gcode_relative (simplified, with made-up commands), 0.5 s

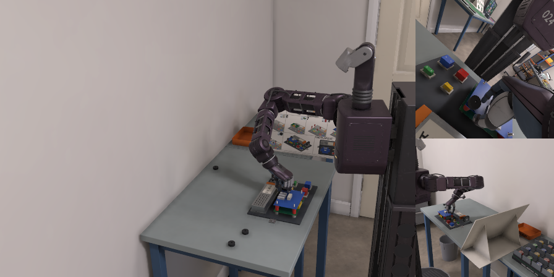R 302 -66 63, 0 0 -100, -96 27 0, 15, tips 13 19 105, 13 56 105, 5 37 62, -8 34 55, -18 33 50. Base. Camera 288 1503 992, 17 -90 -41, -98 -17 -5

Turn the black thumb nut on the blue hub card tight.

G91 G1 X-17.8 Y-26.9 Z0.1 A0.0 B0.0 C0.0 S16.2
M100 (thumb) 1.1 -0.3 -0.1
M100 (index) -0.3 3.9 -0.1
